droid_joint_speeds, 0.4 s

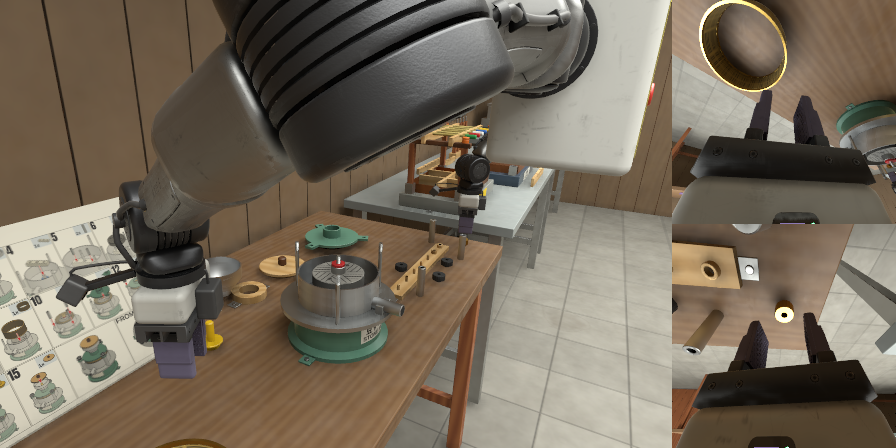R joints 66 81 -122 115 54 -43 -146, 266 -452 62, 0 0 -100, 29 -96 0, 46. L joints 93 95 -123 116 76 -64 56, 306 521 190, -1 0 -100, 53 -85 0, 30. Torso joints 435. Base. Camera -71 789 505, 50 -79 -34, -84 -54 1

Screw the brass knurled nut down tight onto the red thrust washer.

[-0.12, -0.14, -0.02, -0.16, -0.07, 0.14, 0.10, 0.51, 0.00, 0.00, 0.00, 0.00, 0.00, 0.00, 0.00, 0.68, 0.000, 0.000, 0.000, 0.000]
